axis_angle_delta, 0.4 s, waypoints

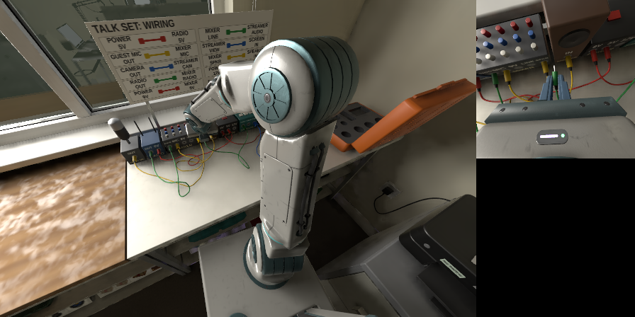R 545 101 83, 50 -2 -87, -3 -100 0, 10. Base. Camera -2 125 548, 62 -21 -75, -32 -95 0

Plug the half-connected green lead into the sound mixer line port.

position: 0.5 5.5 -3.1; rotation: 0.01 0.02 1.00 8.5; gripper: 0.0
base: 0.0 0.0 0.0
